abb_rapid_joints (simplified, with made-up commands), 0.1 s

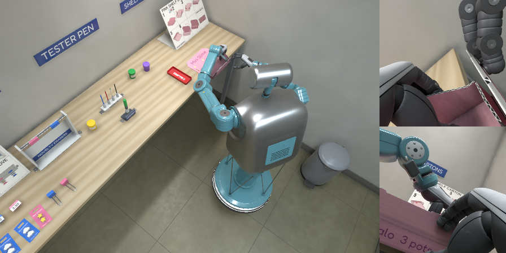R joints 49 40 -33 123 27 -35 43, 616 -89 877, 51 58 -63, 67 19 72, 44, tips 15 18 124, 21 76 126, 4 77 125. L joints 93 3 -55 57 61 -54 -5, 735 -65 846, 19 -21 -96, -63 72 -28, 22, tips 15 -17 125, 21 -53 125, 3 -56 128. Torso joints 110. Base. Camera -481 756 2143, 48 -24 -84, -37 -93 5
T_ROB_R: MoveAbsJ [49.4,39.8,-33.3,122.9,26.5,-35.0,43.0], v10, fine, tool0;
T_ROB_R: g_MoveTo 44.1;
T_ROB_R: Set_thumb [15.1,17.5,124.3];
T_ROB_R: Set_index [20.7,76.4,125.6];
T_ROB_R: Set_middle [4.3,76.8,125.2];
T_ROB_L: MoveAbsJ [93.4,2.7,-55.4,57.1,61.0,-54.4,-5.3], v10, fine, tool0;
T_ROB_L: g_MoveTo 22.4;
T_ROB_L: Set_thumb [14.9,-17.0,124.6];
T_ROB_L: Set_index [21.4,-53.0,125.3];
T_ROB_L: Set_middle [3.3,-55.7,128.2];
Set_torso [109.8];
Set_base [0.0,0.0,0.0];

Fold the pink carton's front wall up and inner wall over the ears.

T_ROB_R: MoveAbsJ [51.2,38.6,-34.5,121.0,26.8,-34.9,42.2], v80, fine, tool0;
T_ROB_R: g_MoveTo 44.9;
T_ROB_R: Set_thumb [14.4,17.1,124.5];
T_ROB_R: Set_index [21.4,76.9,125.0];
T_ROB_R: Set_middle [4.1,78.7,125.9];
T_ROB_L: MoveAbsJ [92.5,2.8,-55.6,57.0,60.8,-53.5,-5.5], v80, fine, tool0;
T_ROB_L: g_MoveTo 28.5;
T_ROB_L: Set_thumb [16.8,-11.3,124.5];
T_ROB_L: Set_index [21.8,-53.8,125.0];
T_ROB_L: Set_middle [3.5,-54.7,127.3];
